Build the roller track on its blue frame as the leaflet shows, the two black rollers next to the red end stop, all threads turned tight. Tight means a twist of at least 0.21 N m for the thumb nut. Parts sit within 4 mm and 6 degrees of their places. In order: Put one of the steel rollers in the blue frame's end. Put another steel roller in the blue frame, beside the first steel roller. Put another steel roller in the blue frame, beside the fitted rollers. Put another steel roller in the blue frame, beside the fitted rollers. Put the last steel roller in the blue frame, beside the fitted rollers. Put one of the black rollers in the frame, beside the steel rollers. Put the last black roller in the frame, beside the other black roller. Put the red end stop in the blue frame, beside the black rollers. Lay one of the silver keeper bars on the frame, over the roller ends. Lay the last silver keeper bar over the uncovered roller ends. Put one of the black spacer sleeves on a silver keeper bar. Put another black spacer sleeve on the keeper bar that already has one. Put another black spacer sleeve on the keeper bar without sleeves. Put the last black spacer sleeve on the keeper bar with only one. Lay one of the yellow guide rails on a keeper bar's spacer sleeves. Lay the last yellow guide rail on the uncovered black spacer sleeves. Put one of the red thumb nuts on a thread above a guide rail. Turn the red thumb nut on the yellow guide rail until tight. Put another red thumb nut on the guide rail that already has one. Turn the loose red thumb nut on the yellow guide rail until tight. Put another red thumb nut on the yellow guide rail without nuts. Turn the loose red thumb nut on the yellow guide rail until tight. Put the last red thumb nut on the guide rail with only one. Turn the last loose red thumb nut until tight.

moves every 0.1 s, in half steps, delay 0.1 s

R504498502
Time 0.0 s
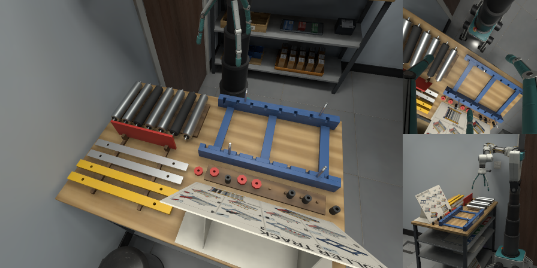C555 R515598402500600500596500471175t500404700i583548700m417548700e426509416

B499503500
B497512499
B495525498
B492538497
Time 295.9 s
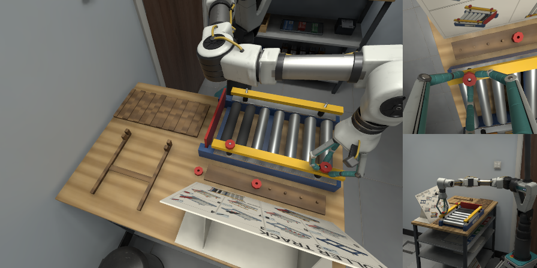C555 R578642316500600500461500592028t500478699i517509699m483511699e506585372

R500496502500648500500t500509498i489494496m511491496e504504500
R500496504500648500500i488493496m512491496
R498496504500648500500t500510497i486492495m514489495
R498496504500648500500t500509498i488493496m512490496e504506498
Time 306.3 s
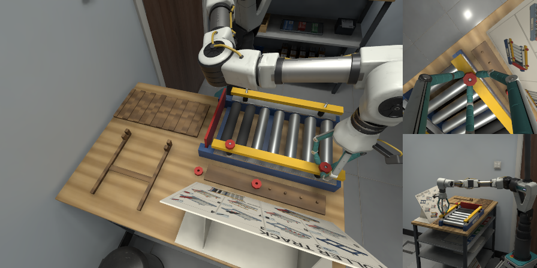C555 R578642315500600500401500485031t500478700i519512700m482511699e507589372

R500498504500360500500t500497500m497502500
R500496502500358500500
R498498502500358500500
R500496502500356500500e500494500
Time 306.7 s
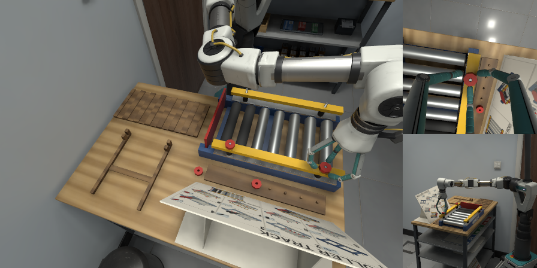C555 R578642316500600500444500417038t500474700i522513700m478513699e507588372

R500496504498356500500
R500496504498356500500
R500496504500358500500
R500498502500358500500e504494500
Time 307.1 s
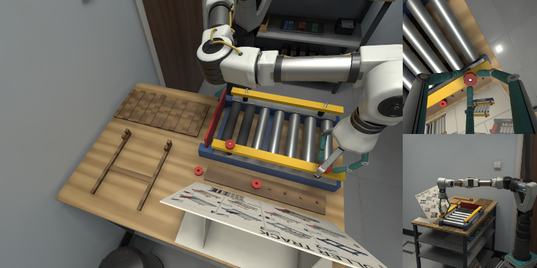C555 R578642316500600500525500403038t500474700i522513700m478513699e506587372

R502498502500356500500
R500496502500356500500
R500496504500356500500
R500496504500358500500e504496498
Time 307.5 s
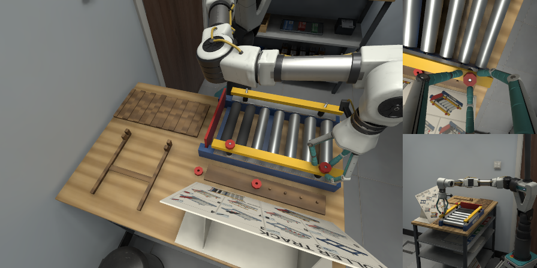C555 R578642315501600500589500455038t500474700i522513700m478513699e506586372

R500496504500358500500
R500496504498358500500
R500496504498356500500
R500496502500356500500e504494500
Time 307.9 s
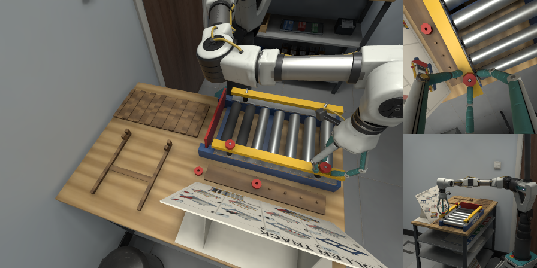C555 R578642316500600500593500537038t500474700i522513700m478513699e506586372

R500496502500356500500
R502496502500358500500
R502498504498358500500
R500498504498358500500e502496498
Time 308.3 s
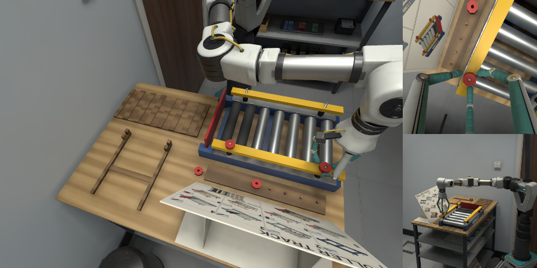C555 R578641315500600501533499594038t500474700i522513700m478513699e506585372

R500496504500356500500
R500496504500356500500
R502496502500364500500
R500496504498404500500
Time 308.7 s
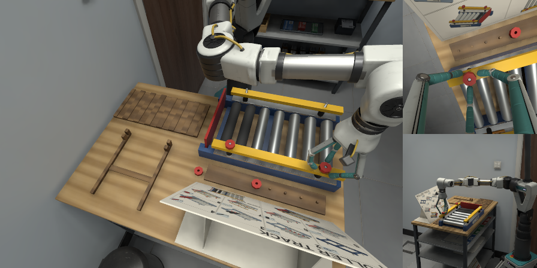C555 R578641316500600501451499587038t500474700i522513700m478513699e506584372

R500496504498450500500
hold
hold
hold
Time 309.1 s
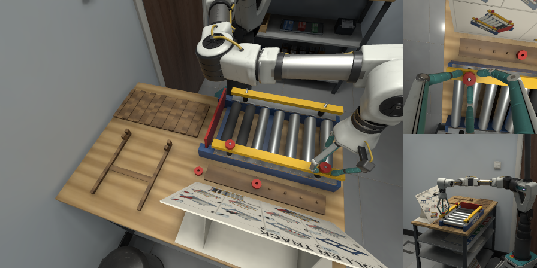C555 R577641316500600500426500567038t500474700i522513700m478513699e506585372

Rt500504500i497498500m502498500
R500496502500502500500t500506500i495497500m504497500
R500496502500508500500t500506500m504497500
R500496502500522500500t500506500i495497500m504498500
R500496504500558500500t500501500i499500500m504498500e502498500
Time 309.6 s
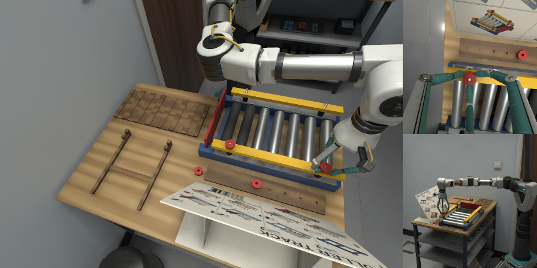C555 R578641315500600500427500568029t500479700i518510700m482510700e506585372

R500498504500596500500t500505498i494497498m505497498
R500498504500622500500t500513495i484492494m514490494
R500498502500632500500t500522492i476486490m522485490
R500496504500634500500t500523492i475485489m524483489e506502499
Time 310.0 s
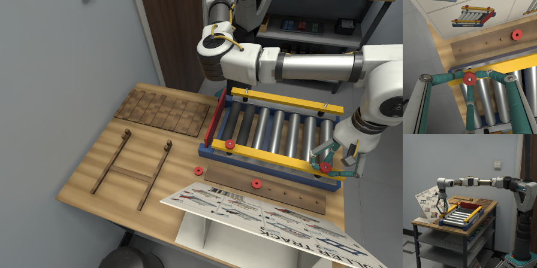C555 R578642315500600500465500594026t500480700i516510699m484510699e506585372

R500496504500636500500
R500496504500636500500i476484489
R500496504500636500500
R500496504500636500500e502500500
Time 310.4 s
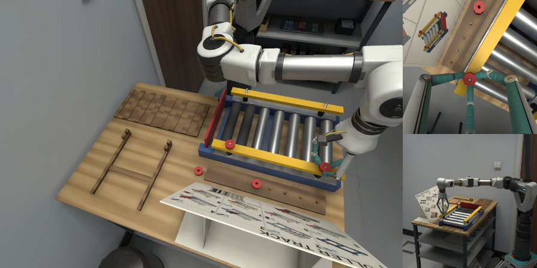C555 R578642315500600500543500590024t500482699i515510699m485511699e506585372

R500496504500636500500t500521493m523482490
R500496504500636500500
R500496504500636500500
R500496504500636500500
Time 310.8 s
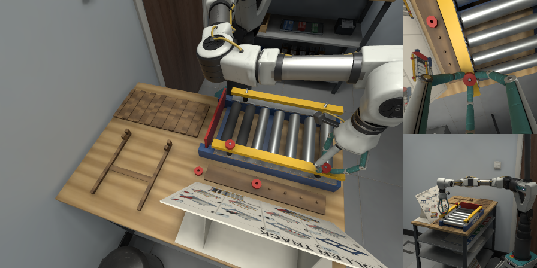C555 R578642315500600500595500531024t500482699i515510699m485510699e506585372

R500496504500636500500m522481489e504504500
R500496504500636500500
R500496504500636500500
R498496504500636500500i477483490
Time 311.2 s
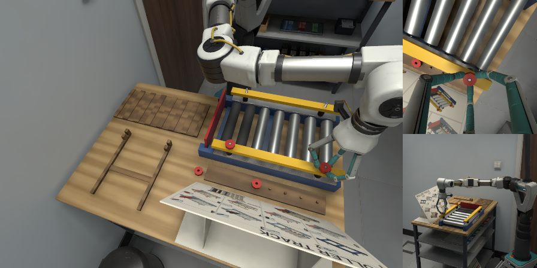C555 R578642315500600500588500453024t500481699i515510699m484510699e506586372

R500496504500632500500e502504500
R499496506500614500500
R499496506500594500500
R499496506500580500500
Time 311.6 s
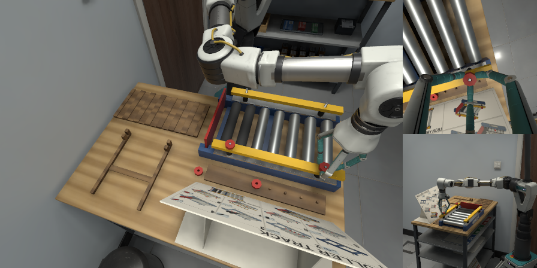C555 R578642315500600500530500405024t500482699i515510699m484510699e506587372

R499496506500574500500m522480489
R499496506500572500500
R499496506500572500500
R499496506500572500500e502500500
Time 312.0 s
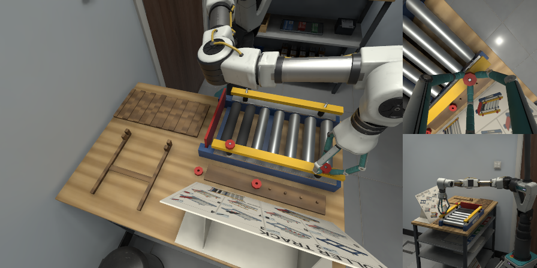C555 R578642315500600500485500401024t500481699i516510699m485510699e506588372

R499496506500570500500i476483489m520479489
R501496506500570500500
R502496504500570500500
R502496504500572500500
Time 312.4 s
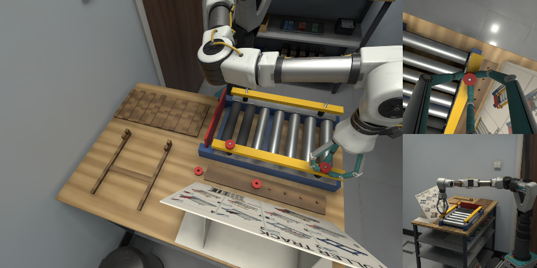C555 R577642315500600500446500416024t500481699i517509699m485510698e506588372

R502496504500572500500i475485489m519478490
R502496504498572500500
R502496504498570500500m518477490e504498498
R502496504500556500500
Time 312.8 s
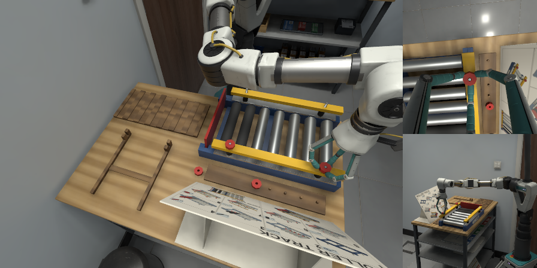C555 R577642315500600500416500446024t500481699i517508699m486511698e507589372

R502494504500542500500i473488489m516475490
R502496502500530500500
R500496500498526500500i471489489m518485491
R500496500498526500500m520488492
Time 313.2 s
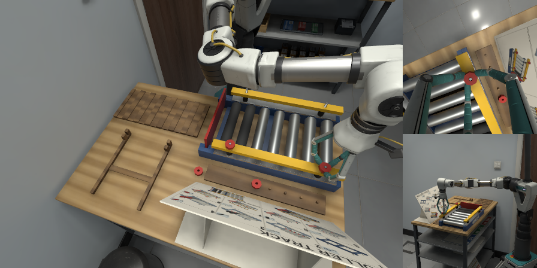C555 R578642316500600500404500471024t500482699i519507699m484503698e507589372

R500498502500496500500
hold
Ri469490489
Rm520488492
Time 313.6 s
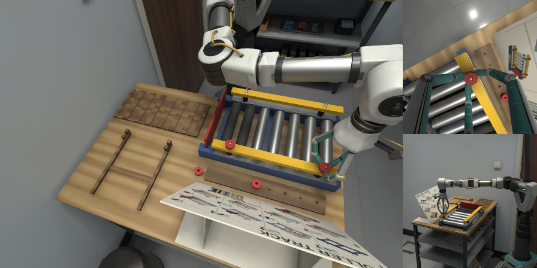C555 R578642316500600500403500474023t500483699i520508699m484504698e507589372

Rm521489492
Rt500514496i478491493m515493495
Rt500504499i494497499m504498499
Rt500499500i501500500m499500500
R498498502t500499500i501501500m499500500
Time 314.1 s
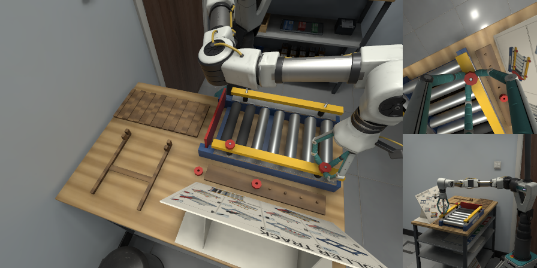C555 R578642316500600500404500473025t500482699i520508700m484505699e507589372

Rt500498500i501501500m498500500
Rt500498500i501502500m498501500
Rt500494500i504504500m495504500
Rt500493500i503504500m495506501
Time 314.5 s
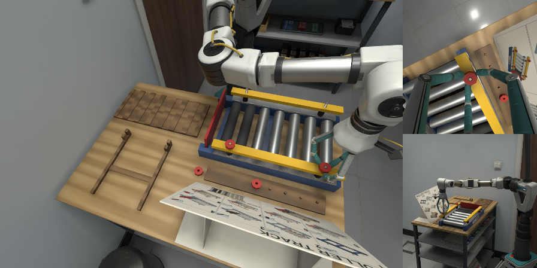C555 R577642316500600500404500473031t500478699i522510700m481506699e507589372

Rt500495500i501502500m496506501
Ri499501500
R500492504m499503500
R500474504500494500500
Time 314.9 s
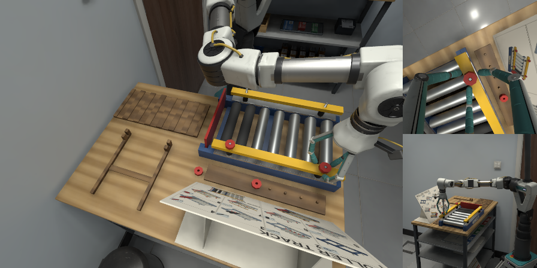C555 R577642316500600500404500473041t500472699i524513700m476512700e507589372

R490460505500484500500
R457458510498460502500
R418470515498436504500
R386484520498420504500
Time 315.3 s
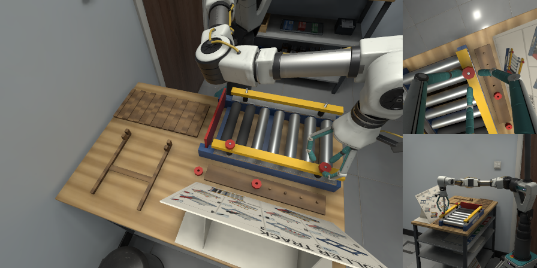C555 R574637316499600500408499460042t500472699i524513700m476514699e505587372

R372494523498412504500
R366498523498412502500e376492538
R364498522498410502500e378490546
R366498523498412502500e381484552
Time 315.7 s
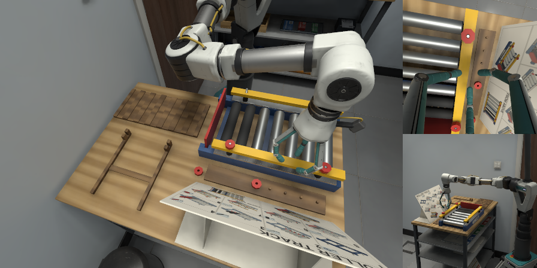C555 R552636319498600497440496420042t500472699i524513700m476514699e485587376

R365498525498410504500
R365500525498412502500
R366498523498410502500
R364498522496410500500
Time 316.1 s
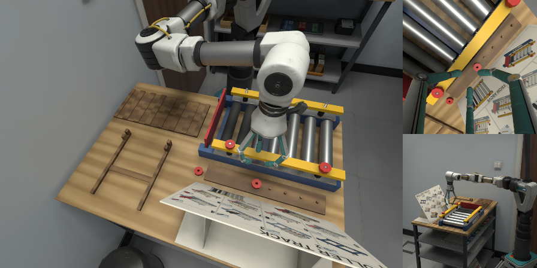C555 R528636322500600494489494401042t500472699i524513700m476514699e465584386

R364498522496410500500
R364498522496412500500
R366500523498410500500
R368512521498402500500
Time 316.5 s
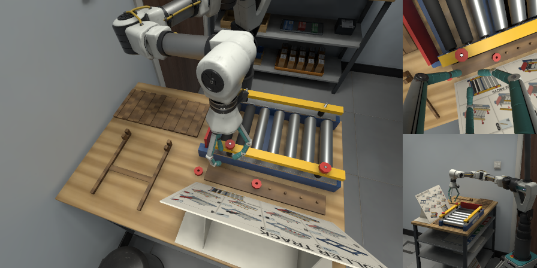C555 R505637326504600493540492409042t500472699i524513700m476514699e447581401

R378530520496394498500
R404564514496390496500
R439590511496392496500
R474594504498412498500
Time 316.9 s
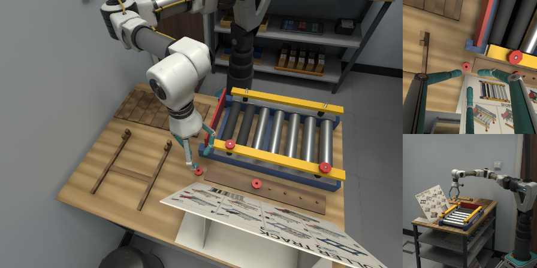C555 R486644328510599495586489449042t500472699i524513700m476514699e437577414

R494578501498436498500
R502544502498464500500
hold
hold
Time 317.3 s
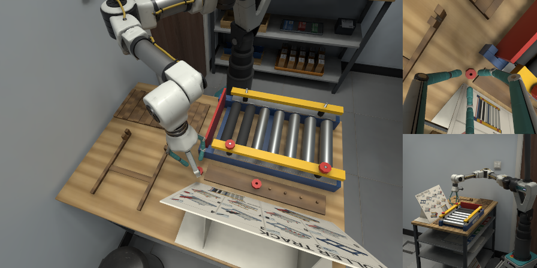C555 R484656328512599498598488483042t500472699i524513700m476514699e437577414

R502496504500500500500
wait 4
R502498502
hold
R502498502
R502496502
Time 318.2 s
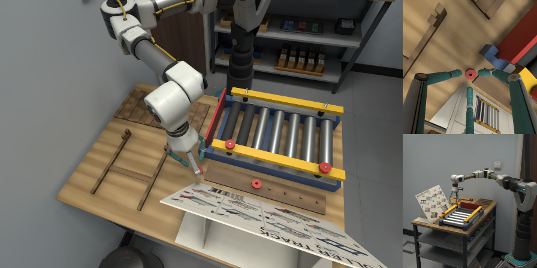C555 R484657328512599498598488484042t500472699i524513700m476514699e437577414

hold
hold
Rt500501500m501500500
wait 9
R504514500
R506530501498500500500
R508540501
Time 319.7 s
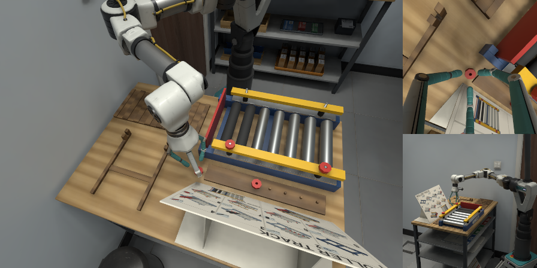C555 R484657328512599498598488484041t500473699i524513700m477514699e437577414

R508540501
R506532503
R504526500
R502514502
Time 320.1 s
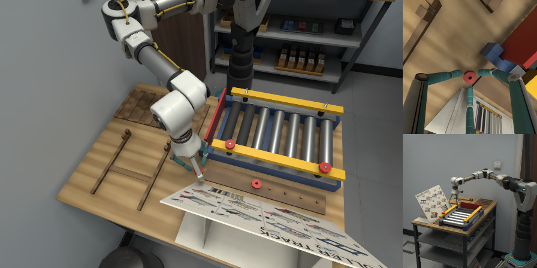C555 R486664328512599498598488484041t500473699i524513700m477514699e438577413

Re503512494
hold
hold
hold
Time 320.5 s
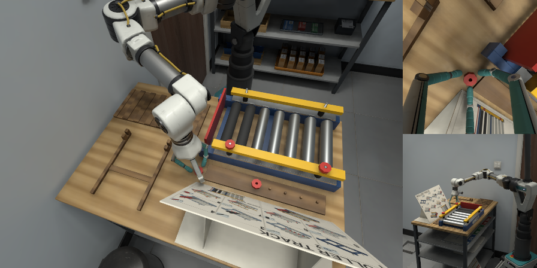C555 R486666328512599498598488484041t500473699i524513700m477514699e438578413

hold
Rt500502500i497498499m502498500
Rt500505500i495497499m504497500
Ri495497500m504497500
Rt500505500i496498500m504498500
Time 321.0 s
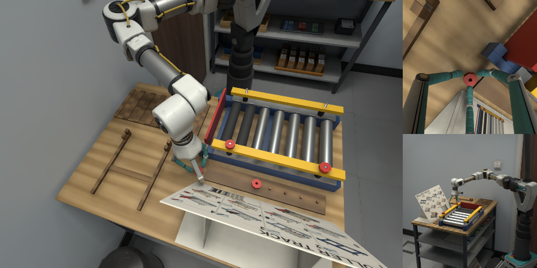C555 R486666328512599498598488484035t500476699i521512699m479512699e438578413

Rt500505500i496498500m504498500
Rt500505500i496498500m504498500
Rt500502499i496498499m504498499
Rt500507497i490494496m511494496
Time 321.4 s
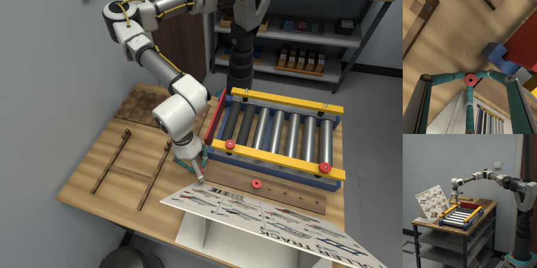C555 R486666328512599498598488484028t500481700i518510700m482511700e438578413

Rt500512495i483490493m517490493
Rt500513496i483490493m518490493
R500492502500498500500
R500476502500496500500
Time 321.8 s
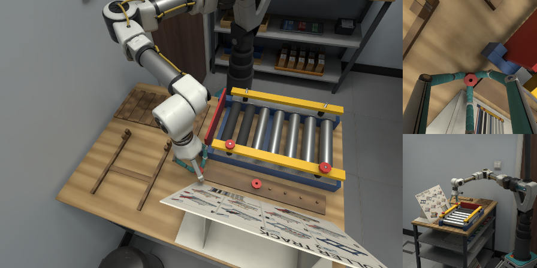C555 R486666328512599498598488484025t500482698i517510699m483510699e438578413

R502454502500488500500
R502422502500468500500i483490494
R502396502500446500500
R506376503500426500500
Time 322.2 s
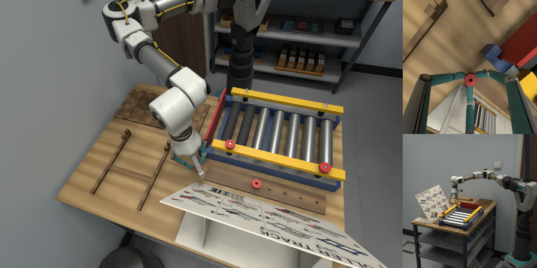C555 R486658328512599499599488495025t500482698i517510699m483510699e438578413

R515370507500414500500
R541380516500404500500
R570400528500396500500
R599432541500398500500
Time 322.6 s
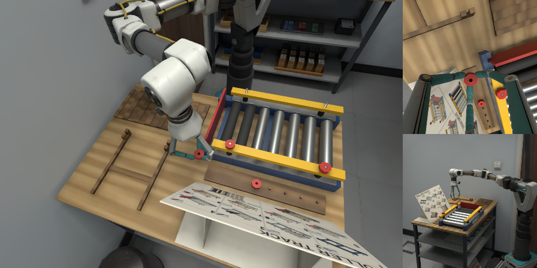C555 R490637329512599505588487545025t500482698i517510699m483510699e440578409

R616460548500404502500
R626480553502412502500
R630488553502414500500
R630490553502416500500
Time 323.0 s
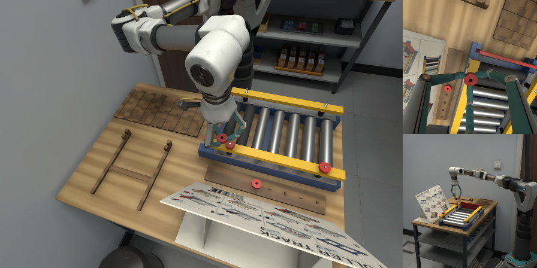C555 R509630337506599510550488586025t500482698i517510699m483510699e447580401

R628490553500416498500
R628490555500416500500e567508444
R630492555500416500500
R630492555500416500500
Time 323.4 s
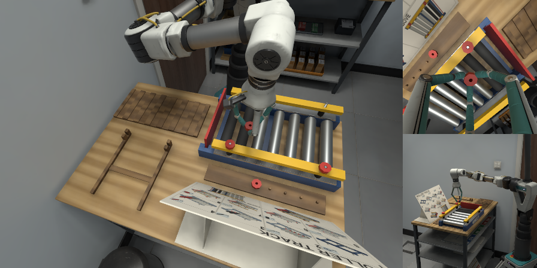C555 R531629346500599512502488599025t500482698i517510699m483510699e457582392

R630490555502416498500
R628492555502418498500
R630492555500418498500e598490452
R630492555500418498500e600468458
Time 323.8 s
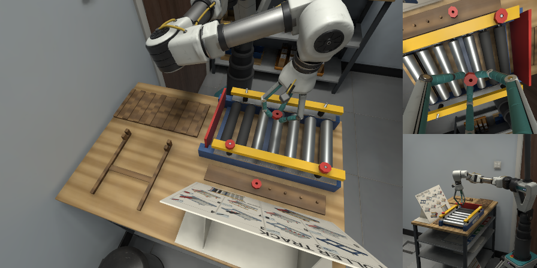C555 R552628355494599511454487588025t500482698i517510699m483510699e473583382

R628490557500416498500e597446466
R628490557500416498500e605442471
R626490557500416498500e611454475
R626490557500418498500e616468480
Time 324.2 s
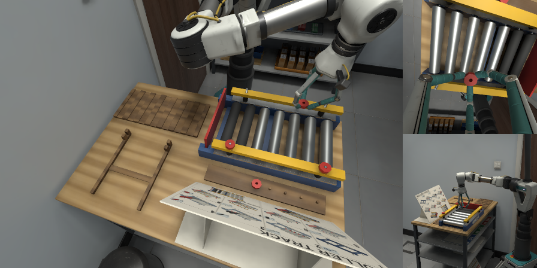C555 R574627364490599508417487554025t500482698i517510699m483510699e491576375

R622492555500420498500e611466487
R604492547498432498500e595470494
R581492537498446498500e572480498
R546494524498468498500e542494500
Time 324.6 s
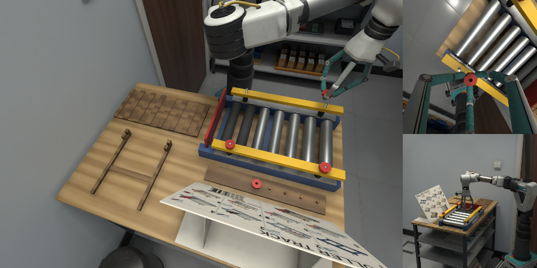C555 R594626373487599502402487512025t500482698i517510699m483510699e511569372

R521498512t500511497i482490493m518492494
R504498504
hold
hold
